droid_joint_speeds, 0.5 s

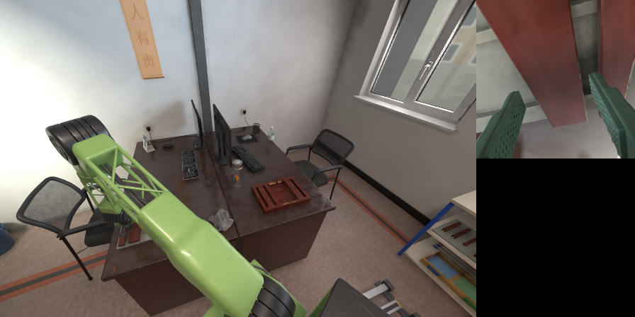R joints -12 61 108 58 -18 -22, 889 116 48, 38 -18 -91, 43 90 0, 65. Torso joints 801. Base. Camera 1 133 979, 58 -58 -58, -71 -71 0

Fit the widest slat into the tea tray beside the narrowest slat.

[0.00, 0.06, -0.03, -0.08, -0.02, 0.08, 0.37, 0.000, 0.000, 0.000, 0.000]
